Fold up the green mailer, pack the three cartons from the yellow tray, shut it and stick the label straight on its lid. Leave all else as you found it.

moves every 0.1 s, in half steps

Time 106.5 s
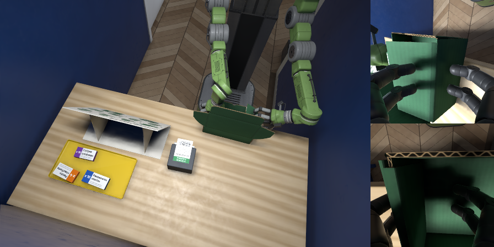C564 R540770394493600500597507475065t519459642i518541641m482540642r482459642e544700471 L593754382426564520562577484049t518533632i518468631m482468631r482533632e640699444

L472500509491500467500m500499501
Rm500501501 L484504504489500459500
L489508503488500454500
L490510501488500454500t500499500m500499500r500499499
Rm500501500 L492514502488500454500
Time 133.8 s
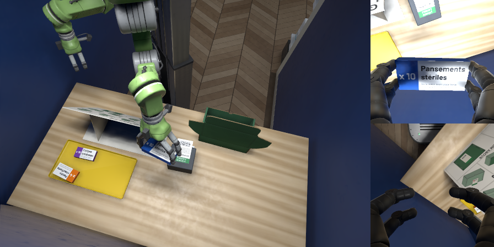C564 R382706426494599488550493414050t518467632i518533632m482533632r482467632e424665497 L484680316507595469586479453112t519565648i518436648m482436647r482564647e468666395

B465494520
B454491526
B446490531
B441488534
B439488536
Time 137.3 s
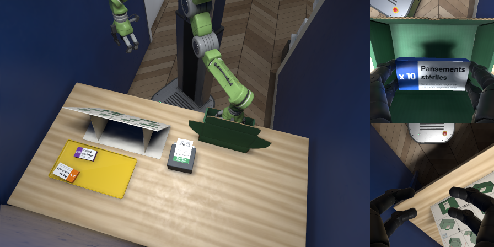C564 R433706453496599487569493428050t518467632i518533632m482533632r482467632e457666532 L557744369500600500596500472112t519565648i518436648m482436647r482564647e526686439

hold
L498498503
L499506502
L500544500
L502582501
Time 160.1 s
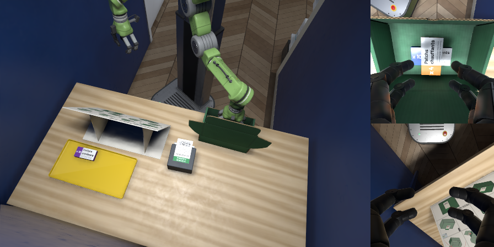C564 R433706452496599487569493428050t518467632i518533632m482533632r482467632e457665531 L558742369501600498596498473060t519538646i518462646m482462646r482538646e524686440

L499374502487500495500
L500372500485500494500m500498500
L502372501485502494500e500472500
L502372501485502494500
L500372500485500494500
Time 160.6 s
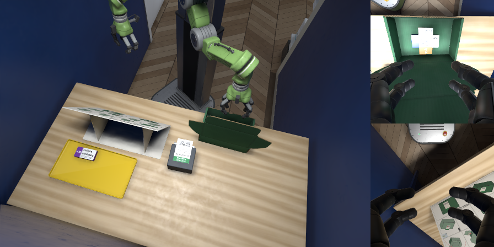C564 R433706452496599487569493428050t518467632i518533632m482533632r482467632e457665531 L558706369508598482596487473061t519538646i518462646m482462646r482538646e523679443

L500372500485500494500
L500372500485500494500
L501380503487500495500
L501424503491500495500
L500470500
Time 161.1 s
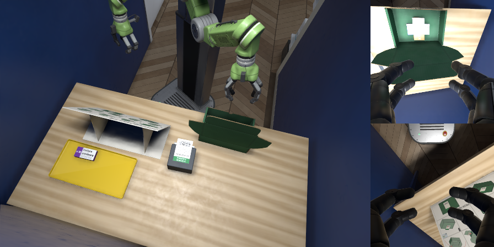C564 R433706452496599487569493428050t518467632i518533632m482533632r482467632e457665531 L558680369514595472595479475061t519538646i518462646m482462646r482538646e524666442

hold
hold
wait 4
L499500502
hold
hold
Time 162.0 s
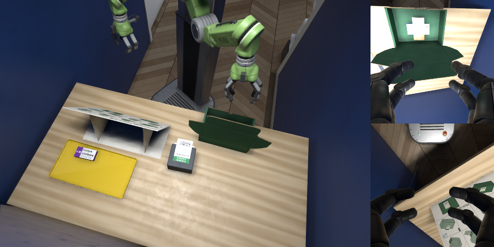C564 R433706452496599487569493428050t518467632i518533632m482533632r482467632e457665531 L558680369514595472595479475061t519538646i518462646m482462646r482538646e524666442

hold
B502501499
B510505497
B520512494
B531518490
B541523487
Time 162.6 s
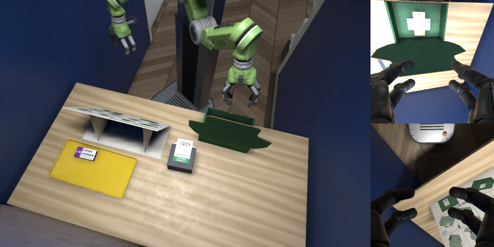C564 R430706447496599486568493427050t518467632i518533632m482533632r482467632e455665524 L554679362513595471594479474061t519538646i518462646m482462646r482538646e520666434

B549526485
B555530483
B558532482
B559532481
B558531481
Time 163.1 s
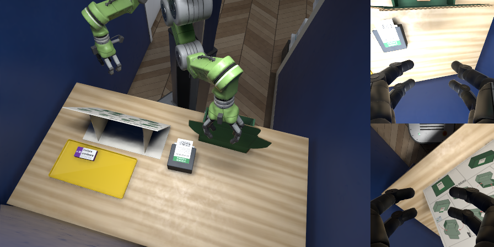C564 R416706419495599487563493423050t518467632i518533632m482533632r482467632e447665496 L535680326511595471592479468061t519538646i518462646m482462646r482538646e506666402

L501498505 B555530482
B550528484
B543524487
B534518490
B523513493
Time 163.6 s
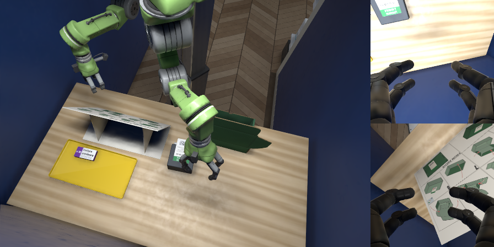C564 R403706396495599488559493419050t518467632i518533632m482533632r482467632e438665473 L517680297510595471591479463061t519538646i518462646m482462646r482538646e492666376

B512507496
hold
hold
hold
hold
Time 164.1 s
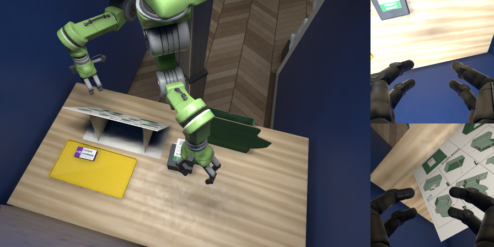C564 R402706396494599487558493419050t518467632i518533632m482533632r482467632e437665470 L515679296510595470590479463061t519538646i518462646m482462646r482538646e491666373

hold
hold
hold
hold
L501498505
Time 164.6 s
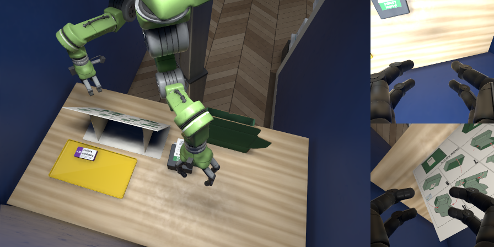C564 R402706395495599488558493419050t518467632i518533632m482533632r482467632e437665470 L514680295510595470590479462061t519538646i518462646m482462646r482538646e491666373

hold
L491502495500496500500
Re500500500 L456520468501484503500e500514479
L422538443501472505500e496516463
L404548430503468506500e489512455
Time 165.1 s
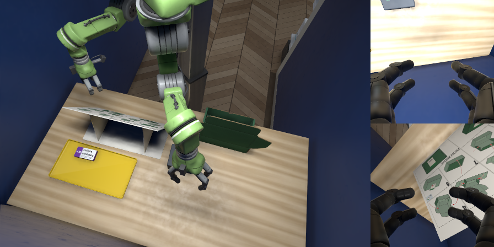C564 R402706395494599487558493419050t518467632i518533632m482533632r482467632e437665470 L507684289511595472594481472061t519538646i518462646m482462646r482538646e490668369

L400548428503466506500
L400548428500466507500
L399546435500466507500
L395546453500466507500
L390544475499464509500
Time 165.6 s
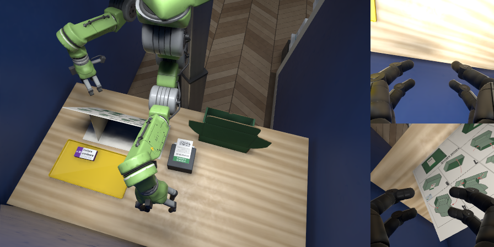C564 R402706395494599487558493419050t518467632i518533632m482533632r482467632e437665470 L481697272514597479599486502061t519538646i518462646m482462646r482538646e485667354

L385544498499464509500
L382546512499466509500
L382546517500466507500
L382546517502466508500
L382546520502466508500
